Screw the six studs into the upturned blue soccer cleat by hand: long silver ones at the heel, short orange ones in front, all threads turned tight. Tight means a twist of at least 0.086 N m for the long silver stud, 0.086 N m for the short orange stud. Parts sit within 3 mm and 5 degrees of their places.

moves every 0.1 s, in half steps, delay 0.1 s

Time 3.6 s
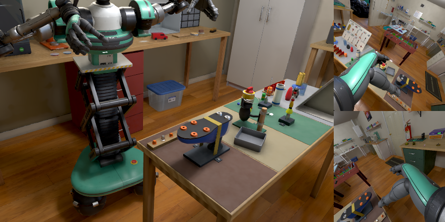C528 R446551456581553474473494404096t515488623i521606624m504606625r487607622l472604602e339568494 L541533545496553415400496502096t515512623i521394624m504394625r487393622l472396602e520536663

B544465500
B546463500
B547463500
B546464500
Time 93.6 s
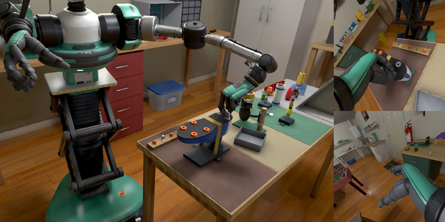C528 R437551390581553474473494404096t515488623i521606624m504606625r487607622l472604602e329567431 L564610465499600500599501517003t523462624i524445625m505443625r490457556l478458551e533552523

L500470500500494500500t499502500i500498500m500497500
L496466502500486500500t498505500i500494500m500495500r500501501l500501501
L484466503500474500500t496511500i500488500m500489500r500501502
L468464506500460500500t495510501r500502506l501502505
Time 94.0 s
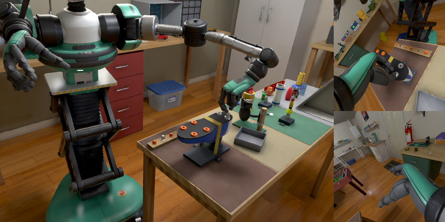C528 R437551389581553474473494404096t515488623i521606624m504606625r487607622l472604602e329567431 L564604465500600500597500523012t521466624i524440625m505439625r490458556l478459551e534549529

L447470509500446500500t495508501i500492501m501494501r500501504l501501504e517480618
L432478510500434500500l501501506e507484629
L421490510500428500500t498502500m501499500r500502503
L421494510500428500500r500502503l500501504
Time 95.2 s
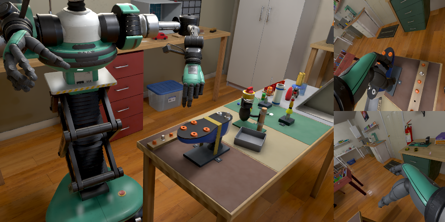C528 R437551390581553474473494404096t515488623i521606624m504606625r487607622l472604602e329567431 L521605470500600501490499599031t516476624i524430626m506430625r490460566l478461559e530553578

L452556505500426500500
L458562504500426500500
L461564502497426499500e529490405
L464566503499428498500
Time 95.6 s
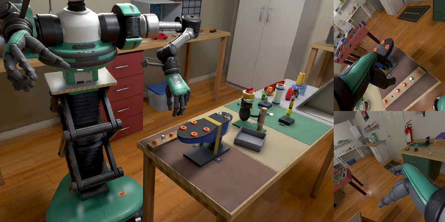C528 R437551390581553474473494404096t515488623i521606624m504606625r487607622l472604602e329567431 L511617472499600501442499581031t516476624i524430626m506430625r490460566l478461559e535552565

L472564502499426498500
L477564502500428500500
L486558502500436500500
L492546502500448500500e492522422
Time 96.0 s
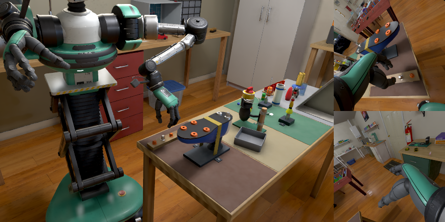C528 R437551389581553474473494404096t515488623i521606624m504606625r487607622l472604602e330568431 L506629472500600500412500547031t516476624i524430626m506430625r490460566l478461559e537553546

L496532502500464500500
L500518500500478500500
L500510500
L500504500
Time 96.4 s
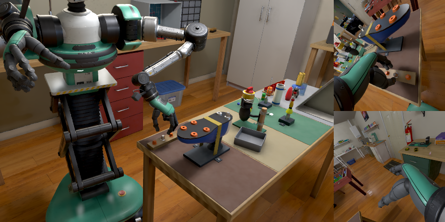C528 R437551389581553474473494404096t515488623i521606624m504606625r487607622l472604602e330568431 L505637472500600500402500520031t516476624i524430626m506430625r490460566l478461559e535557534

L500502500
hold
hold
hold
L498514501t499496500i500506500m500504500
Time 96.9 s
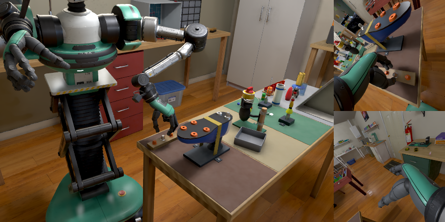C528 R437551390581553474473494404096t515488623i521606624m504606625r487607622l472604602e330568431 L505638472500600500402500520031t516476624i524430626m506430625r490460566l478461559e535558534

L496528502t499495500
L498532501i500506500m500504500
L500526500t500496500i500506500m500504500
L500516500t500496500i500506500m500504500
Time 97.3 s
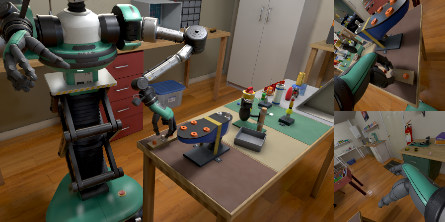C528 R437551389581553474473494404096t515488623i521606624m504606625r487607622l472604602e330568431 L505643472500600500402500520021t515472624i524436626m506434625r490460566l478461559e535560532

L498508501t500496500i500506499m500504500
Lt500496500i500505499m500505500
Lt500496500m500505500
Lt500496500i500502500m500505500
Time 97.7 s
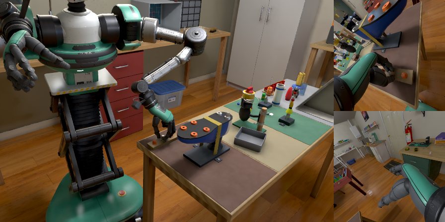C528 R437551390581553474473494404096t515488623i521606624m504606625r487607622l472604602e330568431 L505645472500600500402500520011t515467624i524443625m506439625r490460566l478461559e535561532

L500498500t500495500m500499500
L500492500t500496499m500502499
L500484500t501491497i499504499m500505498r500500497l501500498
L500472500t501490496i498505498m499508497e502484504
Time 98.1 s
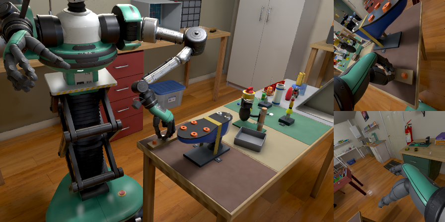C528 R437551390581553474473494404096t515488623i521606624m504606625r487607622l472604602e330568431 L505644472500600500402500520008t515465625i524443625m507439626r490460566l478461559e535560532

L500466500t501491497m499507497l501500497e503480505
L501474502t500490497i499506498m499507497r500500497
Ll500500498
Lr500500497l500500498
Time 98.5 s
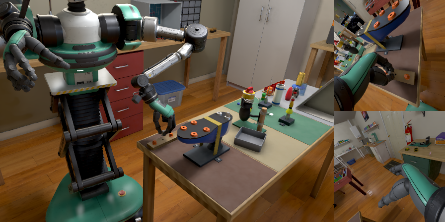C528 R437551390581553474473494404096t515488623i521606624m504606625r487607622l472604602e330568431 L505638472500600500402500520006t515464624i523445625m506441625r491460562l479461556e535558533

hold
L500496500502498499500i499504499r500500497l500499498
L502480499502496499500
L506460499500492500500r499499497l500499498
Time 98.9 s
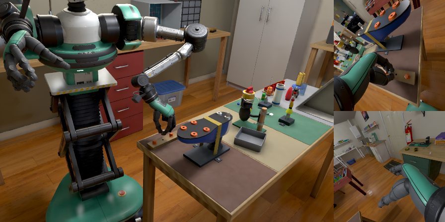C528 R437551390581553474473494404096t515488623i521606624m504606625r487607622l472604602e330568431 L505638472500600500402500520006t515464624i524446625m506441625r491460560l479460554e535558533

L515440500500486500500
L529426500502478499500
L541416498501472497500t500489496i499504498r500499499l500499498e505464520
L552412498501466497500t500488496i499505498m500508497
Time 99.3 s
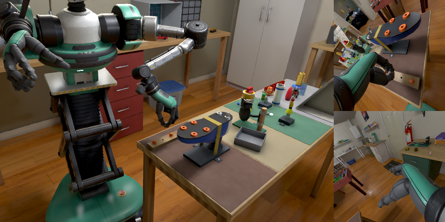C528 R437551390581553474473494404096t515488623i521606624m504606625r487607622l472604602e330568431 L509625472500600501400500507006t515464624i524446625m506441625r490459557l478459552e536552537

L561412498503464497500t500486495i498506497r500499499
L566416500503464497500t500486495m500509496r500499499
L577426500503466497500r500498499
L588440499503466497500i499506498
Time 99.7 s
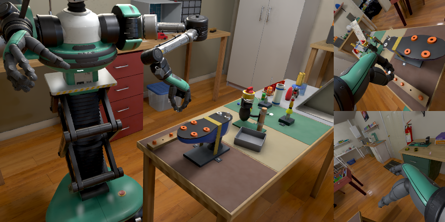C528 R437551389581553474473494404096t515488623i521606624m504606625r487607622l472604602e330568431 L522607472502600502402502482005t515464624i523446625m506441625r490458556l478458551e536547541

L597460499503464497500t500488496i499505498m500508497e500486509
L603476498503464497500t500490497i499504499m500507497e499486503
L600492497503464497500
L594504498503466497500t500488496i499505498m500508496
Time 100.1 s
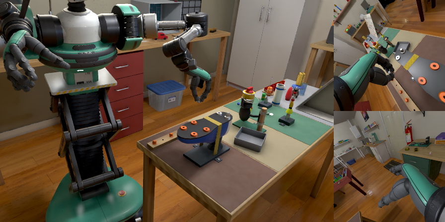C528 R437551390581553474473494404096t515488623i521606624m504606625r487607622l472604602e329567431 L542599472502600504410504457005t515464624i523446625m506441626r490457556l478458551e536545541

L577514500501470497500t500487495m500509496
L559518499501478497500t500486495i499506497
L533518500501486497500i499506498
L513516500501492497500t500488497i499504499m500508497
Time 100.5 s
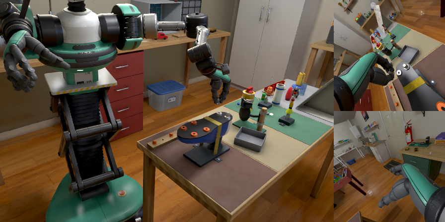C528 R437551389581553474473494404096t515488623i521606624m504606625r487607622l472604602e329567431 L556601472502600506419505442005t515464624i523446625m506441625r490457556l478458551e536546539

L503512501t499491497i499503499m500507497
L500506500500498500500
L500502500
hold
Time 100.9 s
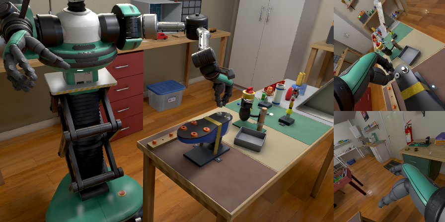C528 R437551390581553474473494404096t515488623i521606624m504606625r487607622l472604602e329567431 L558604472502600507422506438006t514464624i523446625m506441626r490457556l478458551e536547537

hold
L500500500
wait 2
L500502500
L499506498
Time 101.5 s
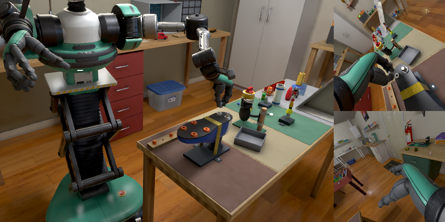C528 R437551390581553474473494404096t515488623i521606624m504606625r487607622l472604602e329567431 L558604472502600507422506438006t514464624i523446625m506441626r490457556l478458551e536547537

L499510498
L499512498
L500512500
L500510500
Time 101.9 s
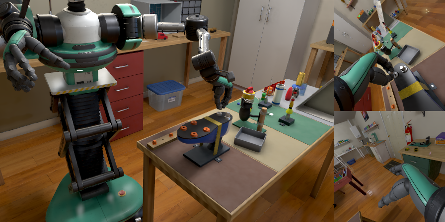C528 R437551390581553474473494404096t515488623i521606624m504606625r487607622l472604602e329567431 L558606472502600507421506438006t514464624i523446625m506441626r490457556l478458551e536548537

L500510500
L500510500
L500512500
L500510500
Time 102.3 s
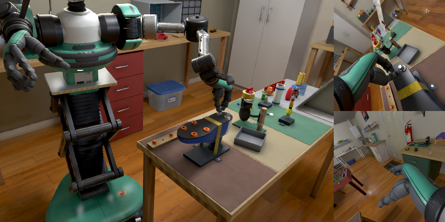C528 R437551390581553474473494404096t515488623i521606624m504606625r487607622l472604602e329567431 L558609472502600507422506438006t514464624i523446625m506441626r490457556l478458551e536549536

L500506500
L501504502t501490497
L501506502
L500500500t501489497
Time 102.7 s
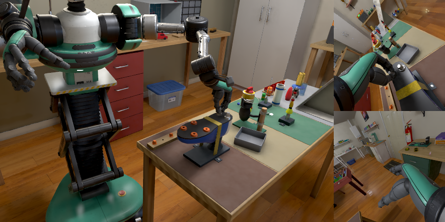C528 R436551390581553474473494404096t515488623i521606624m504606625r487607622l472604602e329567431 L558610472503600506422506438005t514464624i523446625m506441625r490457556l478458551e536549536

Li499504499m500508497
hold
L501500502
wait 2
L501502502
L501504502i499503498m500507496
Lt501487496i499504498m500508496
Lt501486495
Lt501485495m499509496
